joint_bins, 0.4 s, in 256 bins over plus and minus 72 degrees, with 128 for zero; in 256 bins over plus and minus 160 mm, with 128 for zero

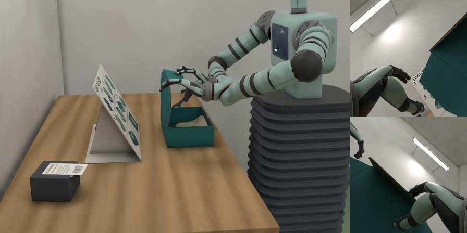R joints 51 26 -79 106 -29 -101 128, 491 15 208, 94 13 -32, 32 4 95, 65, tips 13 3 105, 18 80 106, 4 81 105. L joints 50 77 -72 115 -27 -59 139, 565 275 218, 81 -12 -57, -57 8 -82, 60, tips 13 -3 104, 17 -75 106, 3 -76 105. Torso joints 283. Base. Camera 707 1694 600, -11 -95 -30, -99 11 0

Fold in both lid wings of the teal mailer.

121 147 136 164 150 121 112 169 128 127 128 128 126 128 128 126 128 128 128 128 128 128 128 128 190 128 128 128 128 128 128 128 128 128 128 128 128 128
